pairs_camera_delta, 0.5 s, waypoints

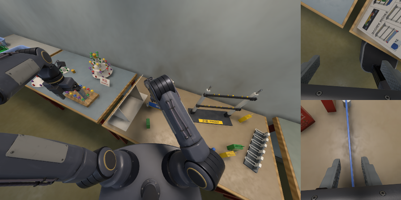R 83 27 859, 39 67 63, -41 74 -53, 37. L -410 -16 538, 0 58 81, 100 0 0, 110. Base. Head 0 54. Camera 830, 0 -58 -81

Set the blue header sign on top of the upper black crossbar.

R: position x=+30 y=+47 z=+45 rotation rx=-0.1 ry=+0.0 rz=+0.0 grip=-23 | L: position x=+0 y=+0 z=+0 | base forward=+0 left=+0 turn_left=+0.0 | head pan=+0.1 tilt=+0.0
